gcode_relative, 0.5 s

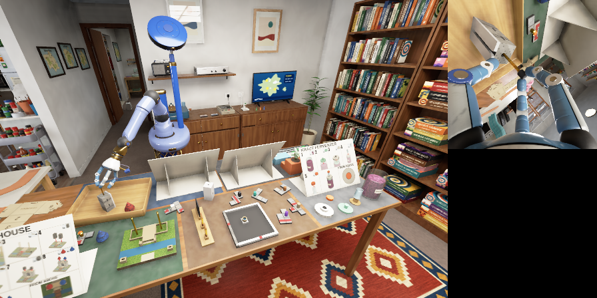R 629 -364 176, 47 -57 -67, 45 -49 74, 38, tips 0 -52 147, 14 6 149, -12 6 149. Base. Camera 1598 16 801, -84 28 -47, 32 95 -2

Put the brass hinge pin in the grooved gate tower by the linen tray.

G91 G1 X-1.8 Y0.2 Z-17.3 A0.0 B0.0 C0.0 S23.1
